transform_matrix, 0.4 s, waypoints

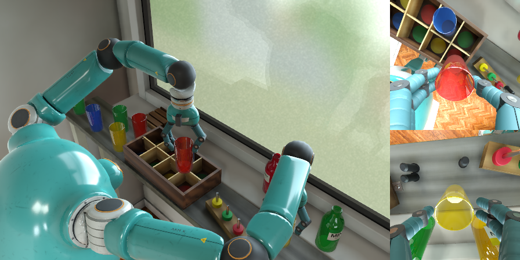R 454 -425 1040, 0 -1 -100, -5 100 -1, 69, tips 0 -44 146, 12 43 147, -12 43 147. L 354 -114 1159, -1 0 -100, 55 -83 -1, 48, tips 0 33 145, 12 -33 147, -12 -32 147. Base. Camera -138 -776 1868, 49 61 -62, 77 -64 -1
right matrix: -0.999 -0.053 -0.003 0.454 -0.053 0.999 -0.013 -0.425 0.003 -0.012 -1.000 1.040; gripper: 0.069; thumb: 0.000 -0.044 0.146; index: 0.012 0.043 0.147; middle: -0.012 0.043 0.147
left matrix: 0.834 0.551 -0.007 0.354 0.551 -0.834 0.003 -0.114 -0.004 -0.007 -1.000 1.159; gripper: 0.048; thumb: 0.000 0.033 0.145; index: 0.012 -0.033 0.147; middle: -0.012 -0.032 0.147
base: 0.000 0.000 0.000

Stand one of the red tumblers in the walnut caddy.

right matrix: -0.999 -0.053 -0.003 0.454 -0.053 0.999 -0.012 -0.425 0.003 -0.012 -1.000 1.040; gripper: 0.070; thumb: 0.000 -0.045 0.146; index: 0.012 0.042 0.147; middle: -0.012 0.042 0.147
left matrix: 0.835 0.551 -0.006 0.353 0.551 -0.835 0.000 -0.114 -0.005 -0.003 -1.000 1.100; gripper: 0.034; thumb: 0.000 0.024 0.144; index: 0.012 -0.025 0.146; middle: -0.012 -0.025 0.146
